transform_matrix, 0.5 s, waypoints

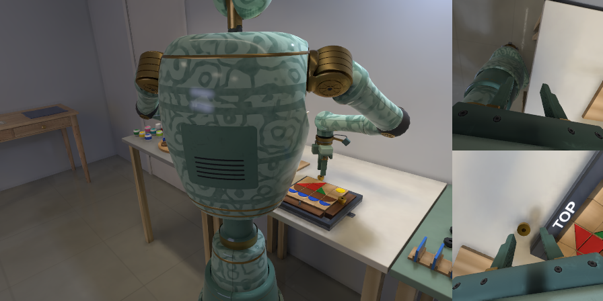R 414 -268 57, -1 0 -100, -98 -19 1, 45. L 273 125 86, 1 1 -100, 81 -58 1, 49. Base. Camera -774 -186 628, 89 25 -38, 25 -97 -4
right matrix: 0.188 -0.982 -0.010 0.414 -0.982 -0.188 0.002 -0.268 -0.004 0.009 -1.000 0.057; gripper: 0.045
left matrix: 0.583 0.812 0.011 0.273 0.812 -0.583 0.006 0.125 0.012 0.006 -1.000 0.086; gripper: 0.049
base: 0.000 0.000 0.000

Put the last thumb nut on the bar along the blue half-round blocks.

right matrix: 0.240 -0.971 -0.001 0.420 -0.971 -0.240 0.001 -0.267 -0.001 0.001 -1.000 0.050
left matrix: 0.583 0.812 0.012 0.273 0.812 -0.583 0.006 0.125 0.011 0.006 -1.000 0.086
